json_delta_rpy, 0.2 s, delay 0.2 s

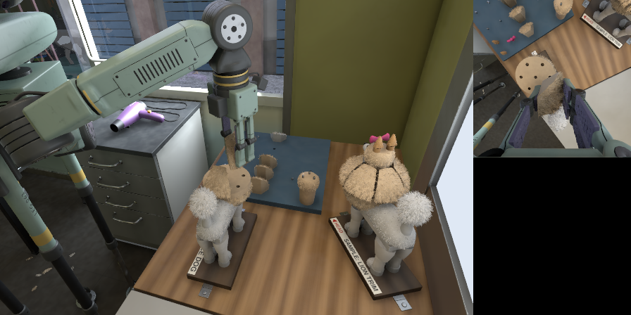R 677 -231 284, 0 0 -100, 61 -79 0, 34. Base. Camera 664 -747 631, 2 82 -57, 100 -7 -7

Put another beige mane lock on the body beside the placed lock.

{"arm": {"position": {"x": -0.2, "y": -0.3, "z": -15.5}, "grip": 0.26}}
